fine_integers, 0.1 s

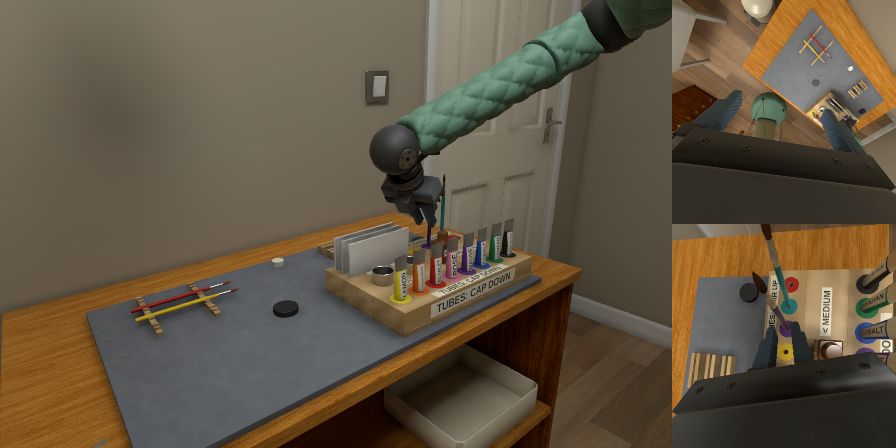R 560 -557 124, -13 -60 -79, -98 21 0, 20. L 840 -36 625, 0 0 -100, 0 -100 0, 110. Camera 327 302 403, 44 -84 -31, -89 -45 -3
56008,-55713,12449,16120,-20053,5578,1984,84030,-3635,62469,-31395,0,35,11000

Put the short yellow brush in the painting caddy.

57555,-53125,15405,16315,-20590,5091,1985,84048,-3629,62451,-31397,1,37,11000
